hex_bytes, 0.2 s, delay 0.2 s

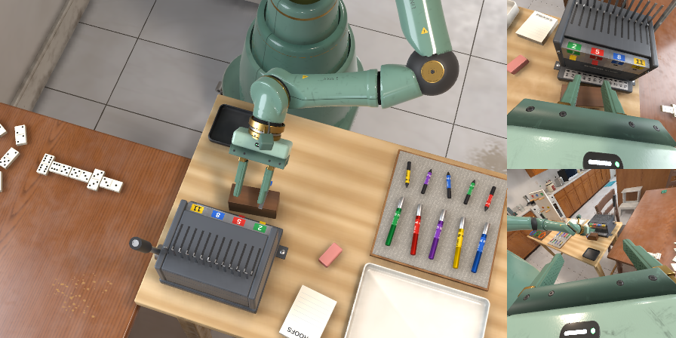R -257 978 985, 35 33 -88, -94 9 -34, 110. L -32 1271 523, -24 65 -72, -95 0 32, 39. Camera 1361, -2 91 41, 100 2 0

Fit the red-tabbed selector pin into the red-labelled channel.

8008018018008008000008288016E4800800800A60
